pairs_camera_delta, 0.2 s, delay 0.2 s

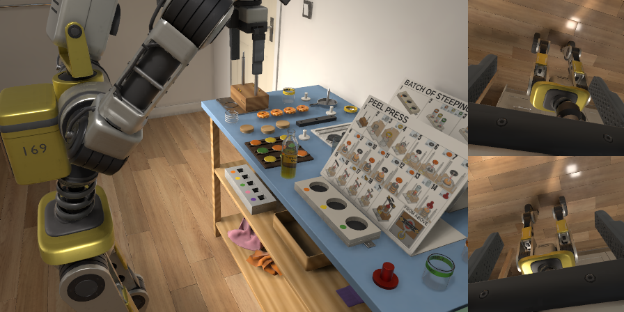R 26 -212 889, 0 87 49, 39 46 -80, 110. L -149 -317 1051, 0 87 49, 39 45 -80, 110. Base. Camera 716, 0 -87 -49

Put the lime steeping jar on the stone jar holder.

R: position x=+0 y=+0 z=+0 | L: position x=+0 y=+0 z=+0 | base forward=+45 left=-1 turn_left=-2.4
